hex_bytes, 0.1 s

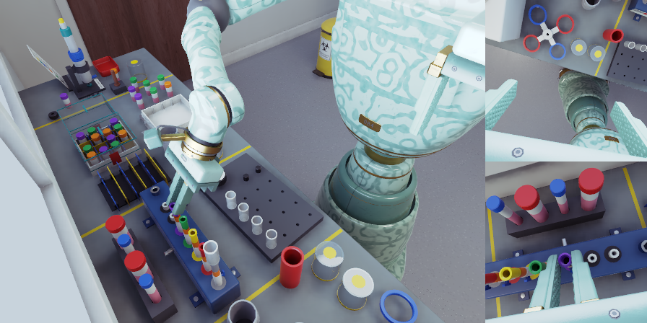R -148 511 376, -44 85 -30, -58 -1 82, 14. L 223 247 237, 0 100 0, -64 0 77, 110. Base. Camera 657, -3 73 69, 100 4 0

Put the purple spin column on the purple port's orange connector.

7FC802814800800800EA0800800800800800800000800800800
